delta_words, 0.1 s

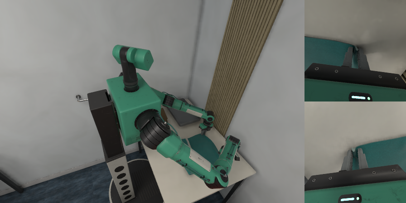R 518 1064 623, -8 100 -3, -93 -9 -35, 15. L 438 1066 878, -9 100 -5, 93 10 36, 14. Base. Camera 1080, -2 62 79, 100 2 0

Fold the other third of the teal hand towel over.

R left 2 down 1 near 1 tipaway 0 close 5 L left 2 close 4 B500500500
